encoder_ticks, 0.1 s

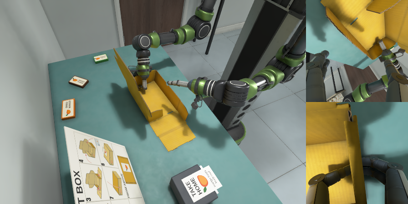R joints -6 7 92 36 -84 90, 555 -117 1, 23 -4 -97, 4 -100 5, 5, tips 0 -10 125, 12 12 130, -12 12 130. L joints 11 -16 122 68 -74 139, 417 97 127, 9 -64 -76, 73 -48 49, 126, tips 0 76 145, 12 -74 146, -12 -74 147. Torso joints 614. Base. Camera 771 521 714, -27 -56 -78, -91 41 2
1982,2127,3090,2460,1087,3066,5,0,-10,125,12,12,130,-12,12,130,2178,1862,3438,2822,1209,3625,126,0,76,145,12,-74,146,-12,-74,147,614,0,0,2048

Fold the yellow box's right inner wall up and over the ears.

1982,2128,3084,2462,1089,3064,0,0,-7,124,12,7,127,-12,12,131,2219,1874,3332,2910,1301,3668,126,0,76,145,12,-74,146,-12,-74,146,614,0,0,2048
